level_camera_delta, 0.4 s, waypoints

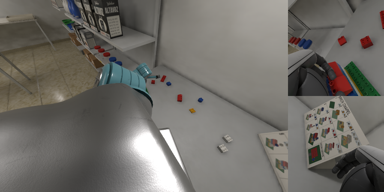R 449 347 -289, 0 100 0, 88 0 48, 51, tips 15 14 124, 21 80 125, 4 79 125. L -8 496 536, 2 100 -3, 25 -3 -97, 16, tips 17 -25 107, 18 -67 108, 6 -45 63. Base. Head 78 49. Camera 584, 0 75 66, 100 0 0

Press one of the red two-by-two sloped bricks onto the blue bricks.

R500500500500500500501t500499500i500500500m500500500 L500511501500500500485t500494497i500509497m500500501
